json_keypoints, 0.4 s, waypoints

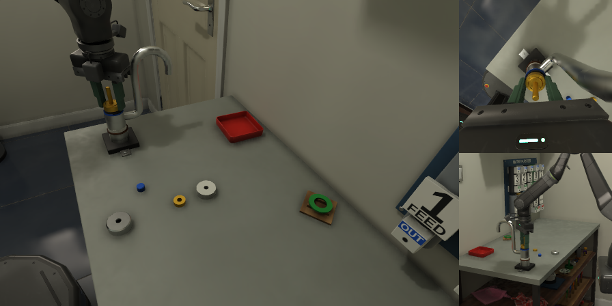R 536 -89 123, 1 0 -100, 56 -83 0, 38. Base. Camera 300 -671 481, 58 48 -66, 68 -73 7
{"arm": {"points": [535.2, -89.5, 242.9, 519.8, -65.3, 122.9, 552.1, -113.2, 123.0]}, "base": [0.0, 0.0, 0.000]}

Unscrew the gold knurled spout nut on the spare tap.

{"arm": {"points": [534.0, -89.9, 243.3, 540.1, -56.1, 123.3, 528.8, -124.2, 123.4]}}
